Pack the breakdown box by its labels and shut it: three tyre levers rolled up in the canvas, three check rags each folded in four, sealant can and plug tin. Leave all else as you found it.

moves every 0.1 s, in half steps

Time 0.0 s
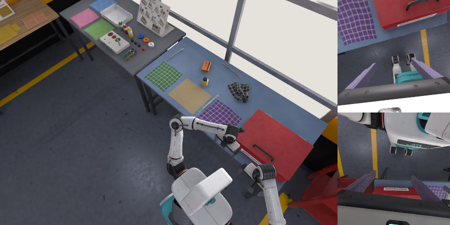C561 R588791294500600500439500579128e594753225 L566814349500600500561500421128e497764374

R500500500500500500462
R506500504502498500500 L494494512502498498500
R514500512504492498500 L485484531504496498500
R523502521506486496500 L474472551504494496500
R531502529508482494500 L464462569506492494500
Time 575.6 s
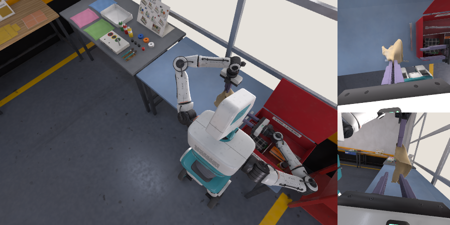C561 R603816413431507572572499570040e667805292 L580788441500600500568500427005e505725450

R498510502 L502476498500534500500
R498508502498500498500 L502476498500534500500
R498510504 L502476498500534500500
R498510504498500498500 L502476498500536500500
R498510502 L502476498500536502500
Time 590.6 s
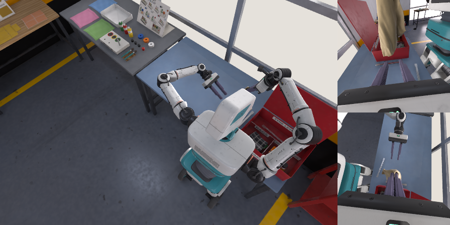C561 R606764424471591531572500569002e634710329 L581820451563544436428500430040e474774458

L492532508479500481500
L494526506483500483500e506544500
L494522506488500486500e502558496
R500500500 L492522506488498488500e502558494
L494518504488498488500e502552492
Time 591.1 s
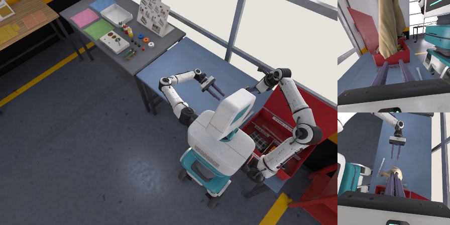C561 R606764424471591531572500569002e634710329 L579827453568524430428500430040e476786458

L496514504490500490500e504538494
L498510502e506524498
hold
hold
hold
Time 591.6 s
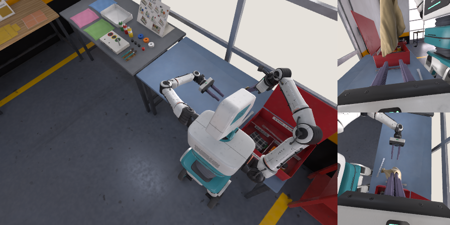C561 R606764424471591531572500569002e634710329 L578829453569518429428500430040e476792457

hold
hold
hold
hold
hold
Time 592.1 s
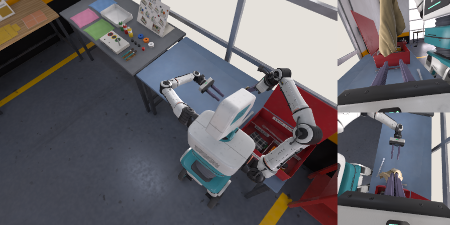C561 R606764424471591531572500569002e634710329 L579829453569518429428500430040e476792457

hold
hold
hold
hold
hold
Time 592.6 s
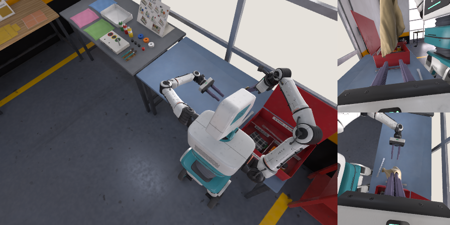C561 R606764424471591531572500569002e634710329 L579829453569518429428500430040e476792457

hold
hold
hold
hold
hold
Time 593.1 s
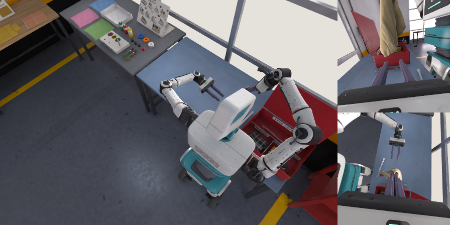C561 R606764424471591531572500569002e634710329 L579829453569518429428500430040e476792457

hold
hold
hold
hold
hold
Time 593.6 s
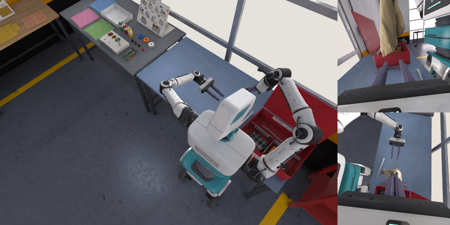C561 R606764424471591531572500569002e634710329 L579829453569518429428500430040e476792457

hold
hold
hold
hold
hold
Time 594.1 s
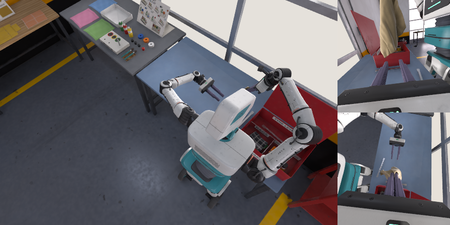C561 R606764424471591531572500569002e634710329 L579829453569518429428500430040e476792457

hold
hold
hold
hold
hold
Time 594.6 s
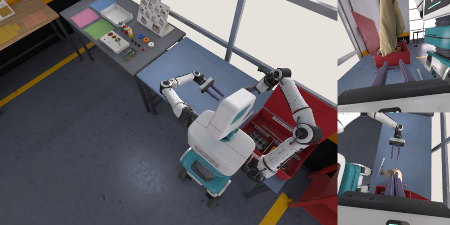C561 R606764424471591531572500569002e634710329 L579829453569518429428500430040e476792457

hold
hold
hold
hold
hold
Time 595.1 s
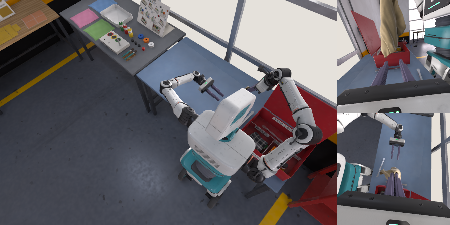C561 R606764424471591531572500569002e634710329 L579829453569518429428500430040e476792457

hold
hold
hold
hold
hold
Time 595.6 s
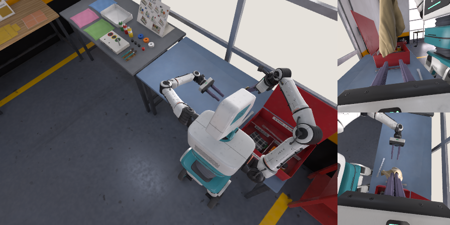C561 R606764424471591531572500569002e634710329 L579829453569518429428500430040e476792457

hold
hold
hold
hold
hold
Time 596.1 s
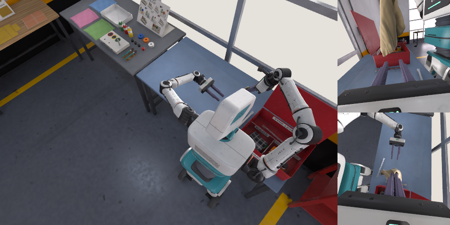C561 R606764424471591531572500569002e634710329 L579829453569518429428500430040e476792457

hold
hold
hold
hold
hold
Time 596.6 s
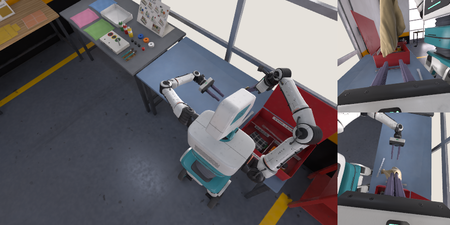C561 R606764424471591531572500569002e634710329 L579829453569518429428500430040e476792457

hold
hold
hold
hold
hold
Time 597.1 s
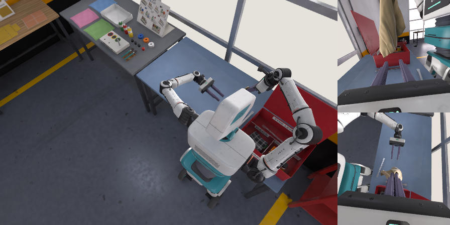C561 R606764424471591531572500569002e634710329 L579829453569518429428500430040e476792457

hold
hold
hold
hold
hold
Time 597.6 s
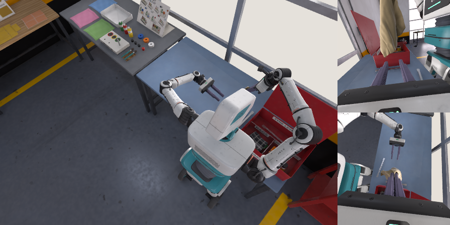C561 R606764424471591531572500569002e634710329 L579829453569518429428500430040e476792457

hold
hold
hold
hold
hold
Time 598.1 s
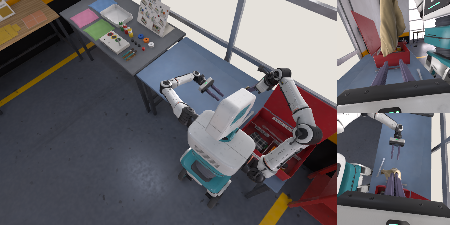C561 R606764424471591531572500569002e634710329 L579829453569518429428500430040e476792457

hold
hold
hold
hold
hold
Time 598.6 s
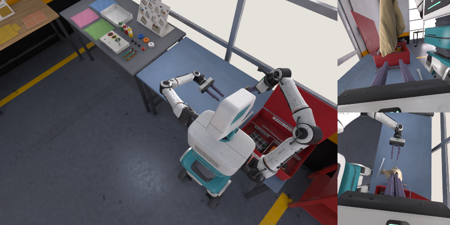C561 R606764424471591531572500569002e634710329 L579829453569518429428500430040e476792457

hold
hold
hold
hold
hold
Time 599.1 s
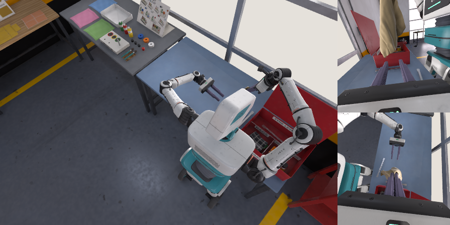C561 R606764424471591531572500569002e634710329 L579829453569518429428500430040e476792457

hold
hold
hold
hold
hold
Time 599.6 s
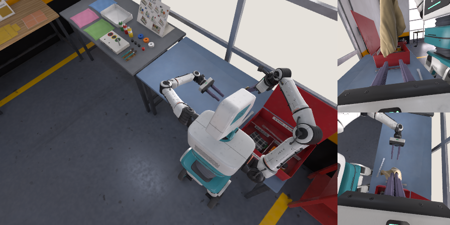C561 R606764424471591531572500569002e634710329 L579829453569518429428500430040e476792457

hold
hold
hold
hold
hold
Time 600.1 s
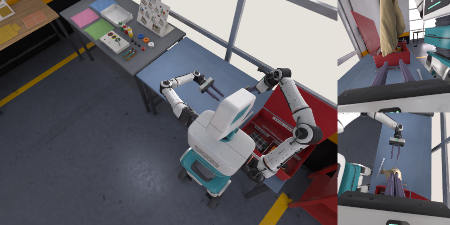C561 R606764424471591531572500569002e634710329 L579829453569518429428500430040e476792457

L498500500500500500540
R500500500500506500500 L498500500500500498540
R500500500498516500500e496496494 L496498502498500498540
R500500500498524500500e498496492 L494498502498500498540
R500500502498530498500e498496490 L494498502498500498540
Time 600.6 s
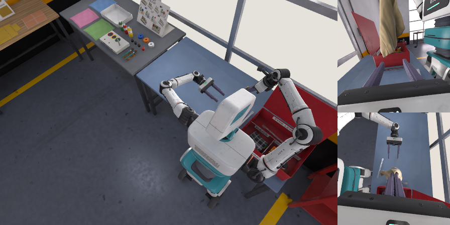C561 R606764424473591532577500563002e633709328 L578829453569517429428500430067e476792457

R500498502498534498500e494494490 L492498502498500498522
R498498502500534500500e492492490 L492498502e494506494
R498500500500534500500e492494492 L492500502e494510494
R500500498498534500500e490494494 L494500502498500498500
R500500500498532498500e488494498 L494498502
